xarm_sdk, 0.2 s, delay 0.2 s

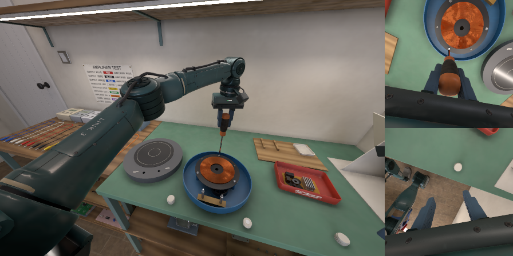R 367 -310 175, -1 -1 -100, 64 -77 0, 54. L 591 74 227, -1 1 -100, -38 92 1, 29. Base. Camera 113 32 480, 80 30 -51, 35 -94 0
right.set_servo_cartesian([367.0, -310.3, 175.2, -180.0, 0.7, 39.5])
right.set_gripper_position(417)
left.set_servo_cartesian([590.8, 73.6, 226.9, 179.4, -0.1, -157.5])
left.set_gripper_position(223)
base.move(0.0, 0.0, 0.0)

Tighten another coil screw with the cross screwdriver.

right.set_servo_cartesian([367.3, -309.9, 174.6, -180.0, 0.7, 39.5])
left.set_servo_cartesian([589.3, 76.0, 227.1, 179.5, 0.1, -102.4])
left.set_gripper_position(0)
base.move(0.1, 0.0, 0.0)
